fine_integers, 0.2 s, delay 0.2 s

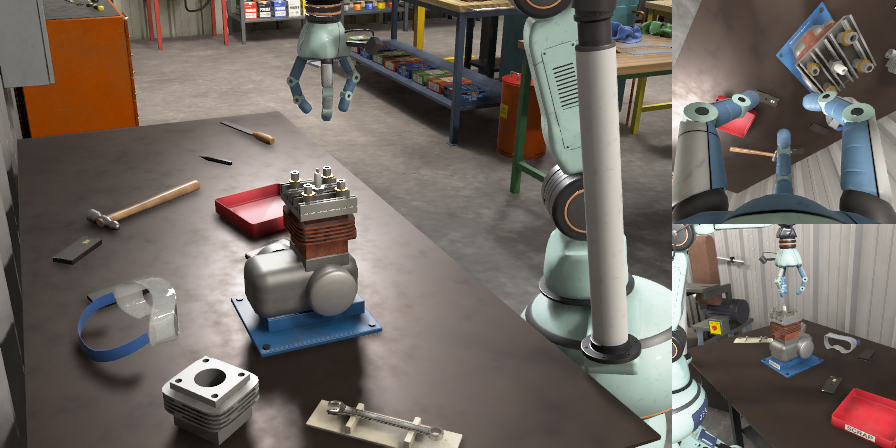R 401 107 351, 0 0 -100, 55 84 0, 54, tips 0 -40 146, 28 16 145, -28 16 145. Base. Camera -63 1305 711, 32 -85 -41, -94 -35 0
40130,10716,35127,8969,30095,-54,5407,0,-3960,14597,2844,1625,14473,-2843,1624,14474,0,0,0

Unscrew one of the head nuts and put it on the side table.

39098,15109,35247,13494,28405,17,6416,0,-4026,14683,3461,2017,14637,-3460,2016,14637,-17,8,0
